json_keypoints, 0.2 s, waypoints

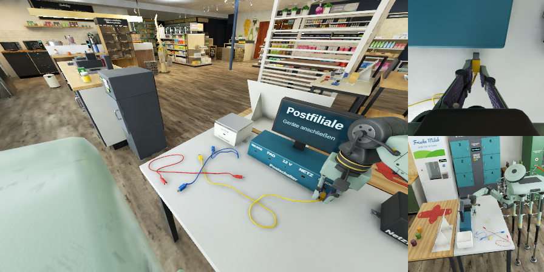R 672 -16 57, 1 0 -100, -1 -100 0, 15. Base. Camera 217 63 476, 57 59 -58, 72 -69 0
{"arm": {"points": [671.6, -15.8, 177.4, 672.6, 1.7, 57.4, 672.4, -33.2, 57.4]}, "base": [0.0, 0.0, 0.000]}

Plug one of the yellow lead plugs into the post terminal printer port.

{"arm": {"points": [677.1, -14.2, 178.4, 678.2, -1.4, 58.4, 678.0, -27.1, 58.4]}, "base": [0.1, 0.0, 0.000]}
